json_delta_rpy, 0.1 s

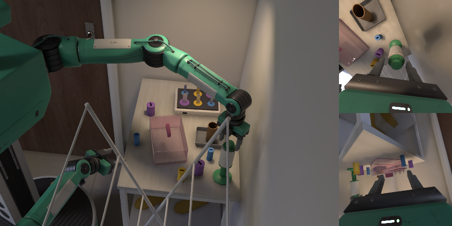R 402 183 111, 13 87 -48, -99 15 1, 66. L 784 396 224, 1 -1 -100, 98 -19 1, 62. Base. Camera 1033 -545 1334, -33 61 -72, 86 51 3

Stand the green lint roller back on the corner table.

{"left": {"position": {"x": -0.8, "y": -0.6, "z": 10.7}, "grip": 0.60}}
